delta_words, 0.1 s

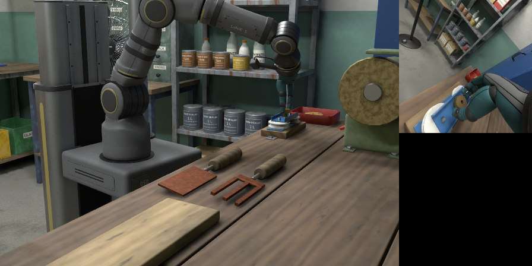R 230 243 1248, 0 100 0, 33 0 94, 34, tips 12 16 105, 18 62 105, 3 63 106. Base. Camera 312, 0 25 97, 100 0 0

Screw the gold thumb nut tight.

R down 1 near 3 ccw 33 open 1t500500500i500500500m500500500 B500500500
